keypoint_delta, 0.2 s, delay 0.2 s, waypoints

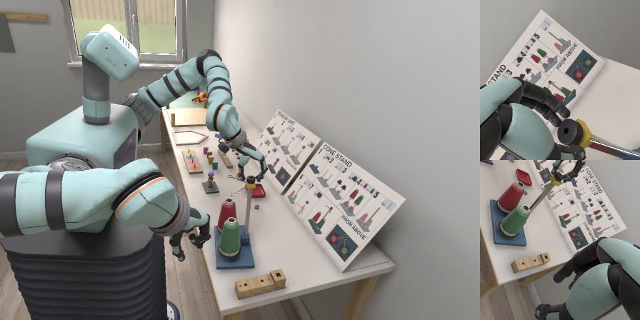R -59 390 386, 0 100 0, 67 0 74, 18, tips 13 18 104, 13 61 105, 5 37 62. L 67 422 718, -1 100 -1, -99 -1 -16, 33, tips 12 -17 104, 20 -62 106, 5 -62 105. Base. Camera 701, 4 46 89, 100 -8 0

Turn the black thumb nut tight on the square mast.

R500500500498501497505501502t500501500i500499500m500500500 L499498499527501465477499539t500500500i500500500m500500500 B500500500
